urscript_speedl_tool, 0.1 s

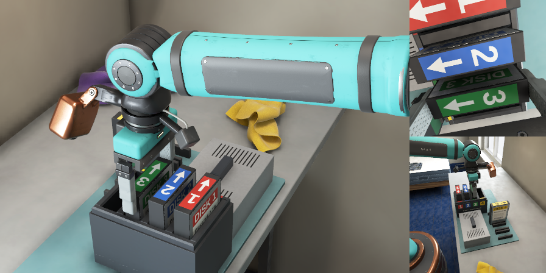R -87 679 831, -1 100 0, -47 0 -88, 101. Camera 839, 0 58 82, 100 0 0

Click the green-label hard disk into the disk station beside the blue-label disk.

speedl(in_tool([0.002, -0.002, 0.007, 0.02, 0.00, 0.00]), a=5)
rq_move(0)
